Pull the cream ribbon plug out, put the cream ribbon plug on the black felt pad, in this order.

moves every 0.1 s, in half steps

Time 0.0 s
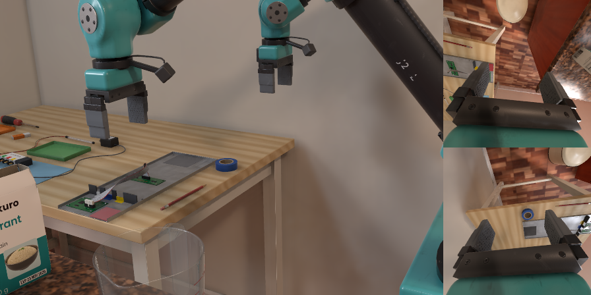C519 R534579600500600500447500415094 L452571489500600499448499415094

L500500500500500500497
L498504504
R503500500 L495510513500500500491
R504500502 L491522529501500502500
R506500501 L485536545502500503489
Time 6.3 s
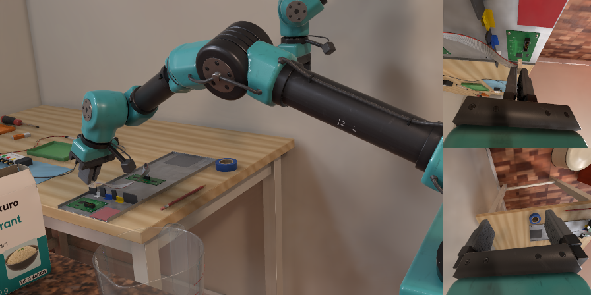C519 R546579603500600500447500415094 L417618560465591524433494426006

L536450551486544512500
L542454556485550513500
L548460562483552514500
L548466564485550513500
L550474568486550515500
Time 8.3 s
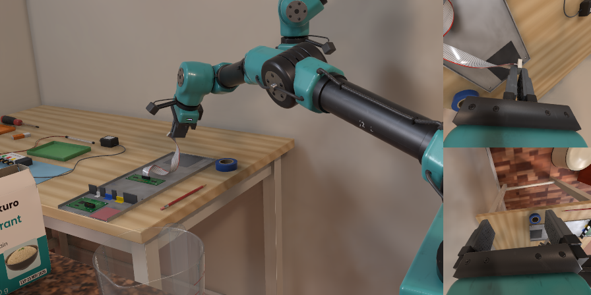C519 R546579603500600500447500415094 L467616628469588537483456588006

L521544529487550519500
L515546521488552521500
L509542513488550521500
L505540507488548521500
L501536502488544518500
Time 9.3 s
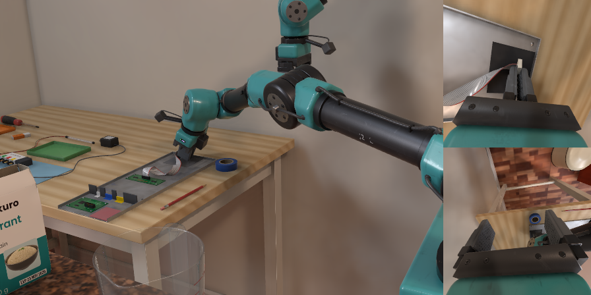C519 R546579603500600500447500415094 L470633632472586542552477582006

hold
hold
L500500500500500500512
hold
hold
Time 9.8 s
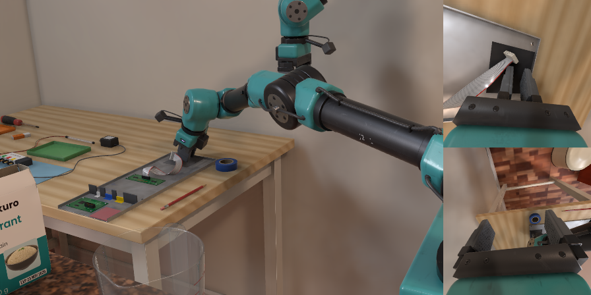C519 R546579603500600500447500415094 L470633632472586542552477582017

hold
L500502500500500500503
L502500499
L500494497500500500508
L502482496
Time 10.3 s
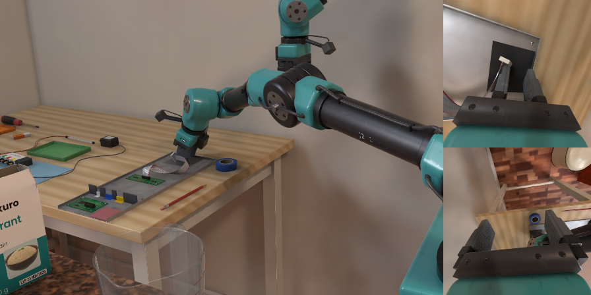C519 R546579603500600500447500415094 L470632631472587542552477582028

L503470493500500500512
L501458487
L498452480500500500520
L491444470
L483442458500500500511
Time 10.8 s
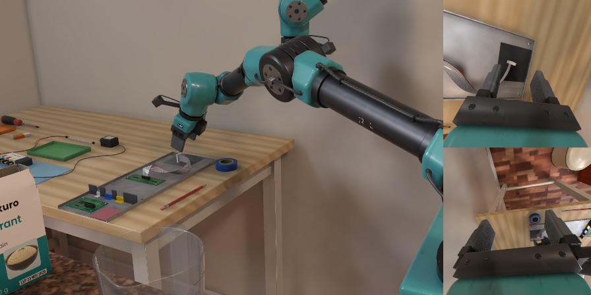C519 R546579603500600500447500415094 L469621627472586542552477582057

L473448451
L470458450
L475472461
L483484475
L492494489
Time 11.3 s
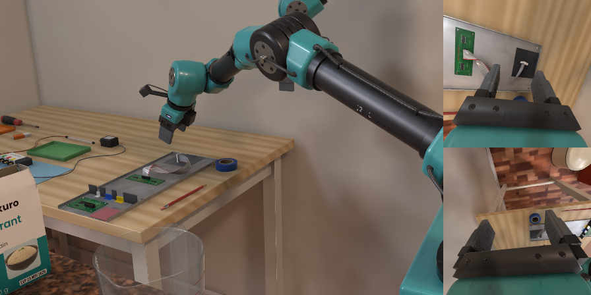C519 R546579603500600500447500415094 L463611616472586542552477582060

hold
hold
hold
hold
hold
hold
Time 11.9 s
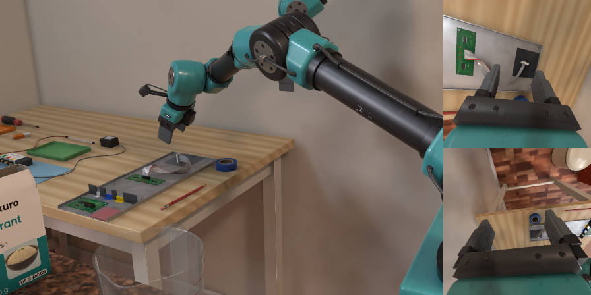C519 R546579603500600500447500415094 L463611616472586542552477582060

hold
hold
hold
hold
hold
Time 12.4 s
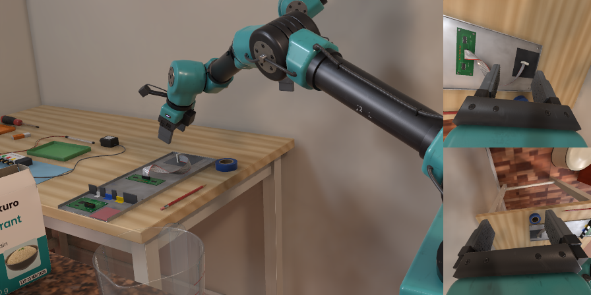C519 R546579603500600500447500415094 L463611616472586542552477582060

hold
hold
hold
hold
hold
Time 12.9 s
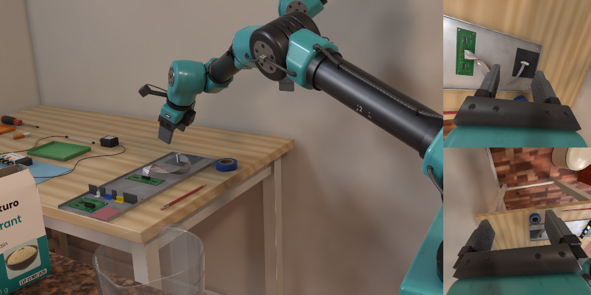C519 R546579603500600500447500415094 L463611616472586542552477582060

done
